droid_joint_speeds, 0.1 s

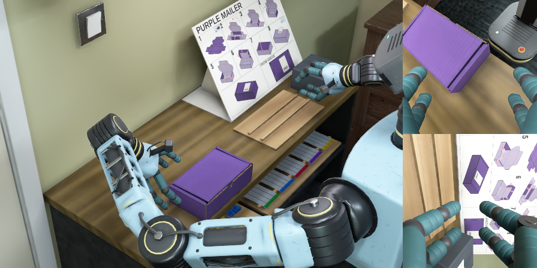R joints 88 98 -103 125 35 -27 55, 525 -382 932, 86 8 -50, 50 4 87, 21, tips 19 -18 131, 19 19 130, -19 19 131, -19 -19 131. L joints 66 39 -54 72 103 -100 -18, 514 168 919, -25 -55 -80, -69 68 -25, 100, tips 19 58 131, 19 -58 131, -19 -58 131, -19 58 131. Torso joints 632. Base. Camera -275 907 1879, 54 -58 -61, -73 -69 1

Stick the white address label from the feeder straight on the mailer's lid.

[-0.54, 0.37, 0.45, -0.61, 2.78, 0.59, -2.84, 0.80, 0.000, 0.000, 0.000, 0.000, 0.000, 0.000, 0.000, 0.000, 0.000, 0.000, 0.000, 0.000, -0.01, 0.00, 0.00, 0.00, -0.01, 0.00, -0.01, 0.10, 0.000, 0.000, 0.000, 0.000, 0.000, 0.000, 0.000, 0.000, 0.000, 0.000, 0.000, 0.000, 0.004, 0.000, 0.000, 0.00]
